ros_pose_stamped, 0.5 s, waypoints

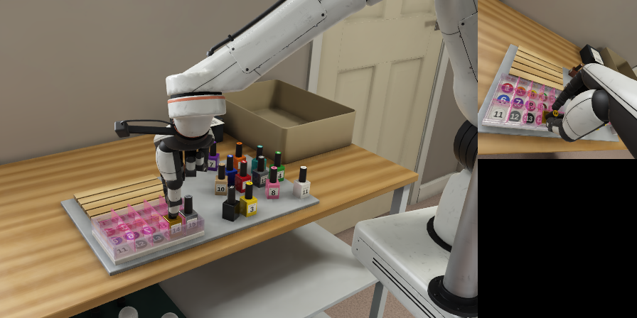R 340 505 99, 0 1 -100, 99 -13 0, 9, tips 21 43 176, 22 83 178, 9 63 90, -14 59 80, -31 59 72. Camera -487 717 593, 83 -35 -43, -37 -93 4
pose: {position: {x: 0.3403, y: 0.5046, z: 0.0990}, orientation: {x: -0.750, y: -0.661, z: -0.003, w: 0.002}}
gripper: {position: 0.0088}
thumb: {thumb_x: 0.0211, thumb_y: 0.0431, thumb_z: 0.1762}
index: {index_x: 0.0223, index_y: 0.0831, index_z: 0.1783}
middle: {middle_x: 0.0090, middle_y: 0.0632, middle_z: 0.0896}
ring: {ring_x: -0.0141, ring_y: 0.0594, ring_z: 0.0800}
little: {little_x: -0.0313, little_y: 0.0593, little_z: 0.0723}

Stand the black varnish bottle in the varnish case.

pose: {position: {x: 0.3528, y: 0.4603, z: 0.1226}, orientation: {x: -0.719, y: -0.695, z: -0.003, w: 0.001}}
gripper: {position: 0.0209}
thumb: {thumb_x: 0.0211, thumb_y: 0.0364, thumb_z: 0.1772}
index: {index_x: 0.0207, index_y: 0.0966, index_z: 0.1782}
middle: {middle_x: 0.0091, middle_y: 0.0599, middle_z: 0.1031}
ring: {ring_x: -0.0140, ring_y: 0.0570, ring_z: 0.0918}
little: {little_x: -0.0303, little_y: 0.0559, little_z: 0.0830}
